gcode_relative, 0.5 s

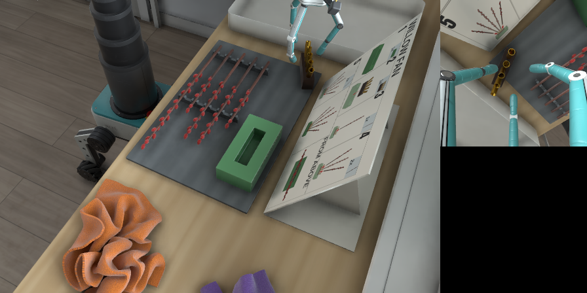R 587 -48 110, -1 0 -100, -97 -23 1, 66, tips 0 -39 200, 34 20 199, -34 20 199. Camera 710 -835 788, -24 53 -81, 92 38 -2

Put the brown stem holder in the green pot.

G91 G1 X4.5 Y8.8 Z-2.7 A0.3 B0.0 C2.8 S65.7
